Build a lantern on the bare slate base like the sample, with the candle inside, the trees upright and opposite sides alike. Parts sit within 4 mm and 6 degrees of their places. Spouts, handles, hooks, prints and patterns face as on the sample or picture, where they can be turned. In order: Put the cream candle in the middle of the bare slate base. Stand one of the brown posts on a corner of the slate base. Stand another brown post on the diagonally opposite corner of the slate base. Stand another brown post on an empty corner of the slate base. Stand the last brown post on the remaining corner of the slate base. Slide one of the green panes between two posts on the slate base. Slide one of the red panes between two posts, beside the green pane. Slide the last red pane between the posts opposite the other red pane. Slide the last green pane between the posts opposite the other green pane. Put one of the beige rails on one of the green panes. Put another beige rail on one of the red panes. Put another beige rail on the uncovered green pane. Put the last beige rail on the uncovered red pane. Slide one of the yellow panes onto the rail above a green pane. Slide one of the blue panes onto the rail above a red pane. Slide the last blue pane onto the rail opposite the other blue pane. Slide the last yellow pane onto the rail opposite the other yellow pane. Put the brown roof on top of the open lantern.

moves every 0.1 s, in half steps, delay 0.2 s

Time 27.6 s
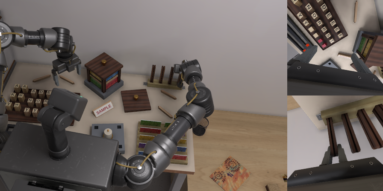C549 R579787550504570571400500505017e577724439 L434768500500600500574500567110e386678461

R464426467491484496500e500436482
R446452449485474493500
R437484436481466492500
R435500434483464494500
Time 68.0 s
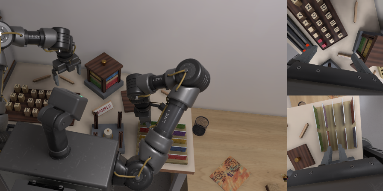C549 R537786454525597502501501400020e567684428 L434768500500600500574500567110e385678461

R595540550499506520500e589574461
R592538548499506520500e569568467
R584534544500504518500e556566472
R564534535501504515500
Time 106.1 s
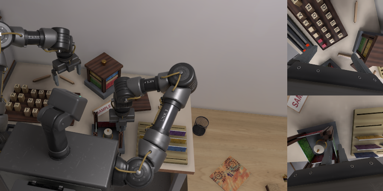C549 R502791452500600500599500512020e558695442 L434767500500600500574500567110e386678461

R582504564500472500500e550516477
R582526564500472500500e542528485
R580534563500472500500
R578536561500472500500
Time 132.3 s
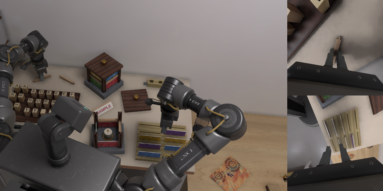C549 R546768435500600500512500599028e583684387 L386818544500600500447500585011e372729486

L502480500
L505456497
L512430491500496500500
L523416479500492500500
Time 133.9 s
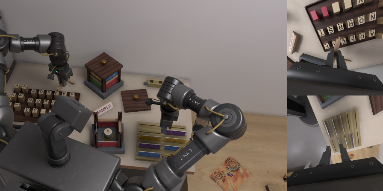C549 R546768435500600500512500599028e583684387 L428788505500600504412498548011e375701479

L571478414500474498500e556458488
L571478414500474498500e558466491
L570478411498472498500e559476491
L568478409498472498500
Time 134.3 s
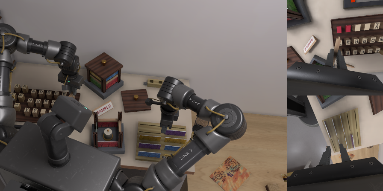C549 R546768435500600500512500599028e583684387 L443783488499600505405498530011e386694478

L566480408500474498500
L564478410500476500500
L564478408500474500500
L562478408500474498500
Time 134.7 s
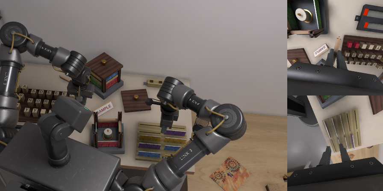C549 R546768435500600500512500599028e583685387 L457779469499600505401499512011e400689475

L559482413500476498500e575474470
L548486425500480498500
L535502444500486498500
L519518470500492500500
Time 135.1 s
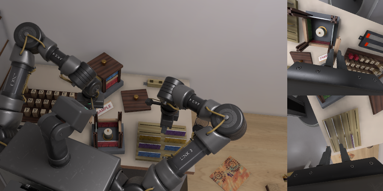C549 R546768435500600500512500599028e583684387 L469775451499600506400499495011e415684469

L507518489498496500500
hold
hold
hold
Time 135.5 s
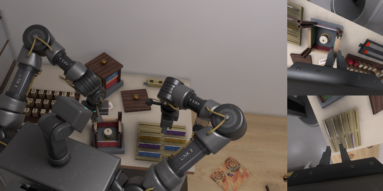C549 R546768435500600500512500599028e584684387 L471778447499600505400500491011e420685469

L500500498
L500504500
L500510502502500500500
L498512502
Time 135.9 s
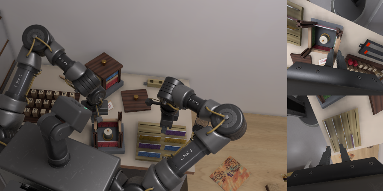C549 R546768435500600500512500599028e583684387 L471778447499600505400500491011e420686469

L498512500
L498514498498500500500
L500516498496500501500
L500526500492500500500
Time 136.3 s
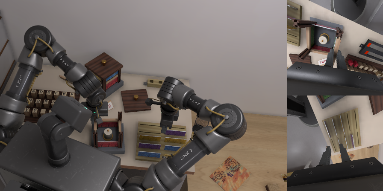C549 R546768435500600500512500599028e583684387 L471781447499600506400500491011e421687470

L500540502492500500500
L500552502492500498500
L500558500
L500552498
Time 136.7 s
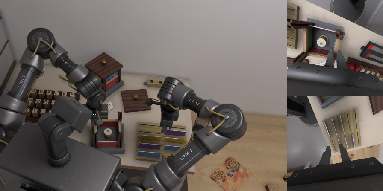C549 R546768435500600500512500599028e583684387 L471788447499600500400499491011e422694474

L500540498
L500524498e510512502
L500508500
hold
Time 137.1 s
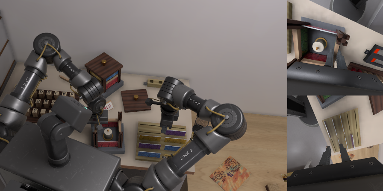C549 R546768435500600500512500599028e583684387 L471797447500600500400500491011e424701476

hold
hold
L500502500500500500517
hold
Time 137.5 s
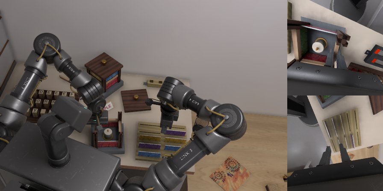C549 R546768435500600500512500599028e584684387 L471797447500600500400500491011e424700476

hold
hold
hold
hold
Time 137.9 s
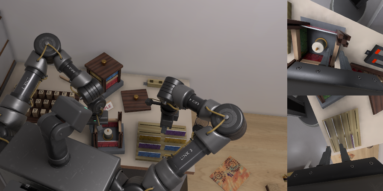C549 R546768435500600500512500599028e584684387 L471797447500600500400500491028e424701476

L500488500
L500468500
L497444503
L494422509500498500500
L486416526500492500500
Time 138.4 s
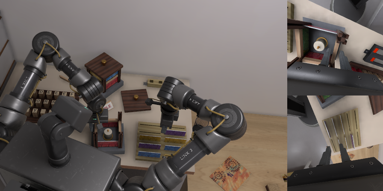C549 R546768435500600500512500599028e584684387 L471791447500600500400500491028e422696475

L474422551500484500500
L463452574500478500500
L452484592500474502500e430496511
L449516597500474502500e438516519
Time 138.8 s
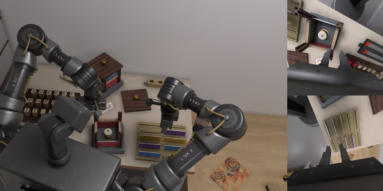C549 R546768435500600500512500599028e584684387 L466776457500600500402500482028e409688473

L449530597502474500500e444528522
L452536594502474500500e450534523
L452536594502472500500e454534520
L452536594500472500500e459532517
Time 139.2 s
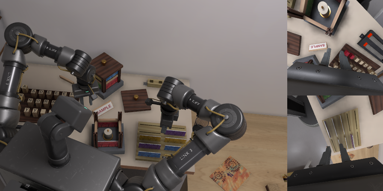C549 R546768435500600500512500599028e583685387 L456781477500600500407500463028e397693478

L450536595500472500500
L450536593502474500500
L450536593502474500500
L452536594502474500500
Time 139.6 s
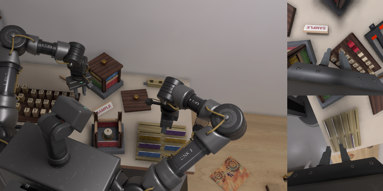C549 R546768435500600500512500599028e584684387 L446788496500600499416499446028e389700481

L454536594502472500500
L454536594502472500500
L451536596502472500500
L452536594502474500500
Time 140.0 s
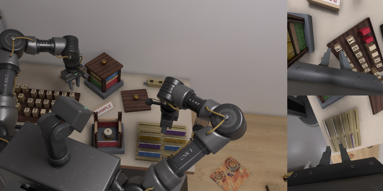C549 R546768435500600500512500599028e583684387 L435796515499600499428499430028e387707484

L454534594502474500500
L455534590502474498500
L460534583502476498500
L471534563502482500500
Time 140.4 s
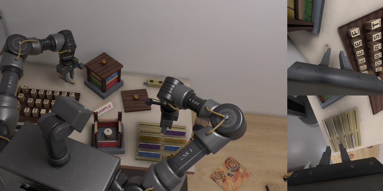C549 R546768435500600500512500599028e583684387 L425803535500600499443499418028e391716486

L485534540502490500500
L496528518500496500500
hold
L500502500
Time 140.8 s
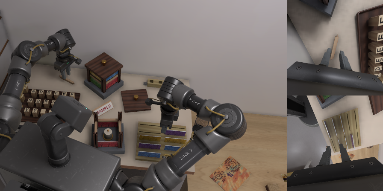C549 R546768435500600500512500599028e583684387 L420810544500600499450499413028e397724488

hold
hold
L502516500
L502532500
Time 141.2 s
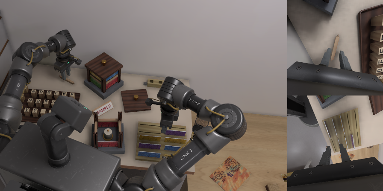C549 R546768435500600500512500599028e583684387 L420811544500600500450500413028e397724488

L500538500
L500532502
L500518500e497518503
Le498510502
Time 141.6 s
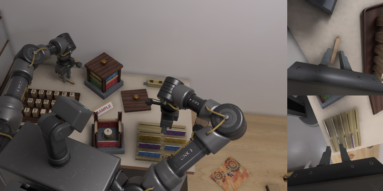C549 R546768435500600500512500599028e583684387 L420817544500600499450499413028e398729488

hold
L500500500502500500472
hold
hold
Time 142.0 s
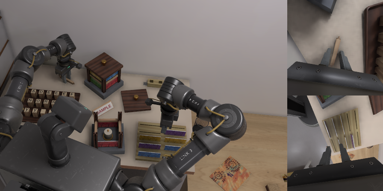C549 R546768435500600500512500599028e583685387 L421818544500600500450500413028e398730489

hold
hold
hold
L500496500
L500480498
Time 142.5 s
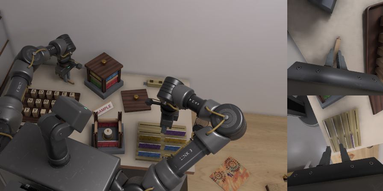C549 R546768435500600500512500599028e583685387 L421818544500600501450500413011e397730489

L503458495
L508434483500496500500
L517420469
L530420449498492502500
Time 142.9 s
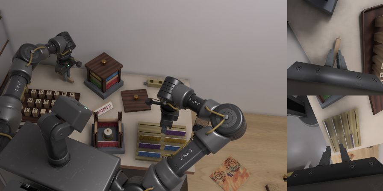C549 R546768435500600500512500599028e583685387 L421811543500600501451500413011e395725488

L540432433498490502500e474438486
L549448419500488502500e477434483
L552460409500486502500e485444484
L555470404498484502500e493460486
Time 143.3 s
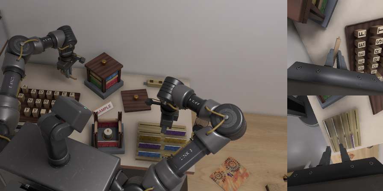C549 R546768435500600500512500599028e584684387 L429796530499600501457500410011e390712485

L556470406498484500500e506456485
L556472406498486500500e513460487
L555470404498486502500e522458485
L554472406498486502500e531460482
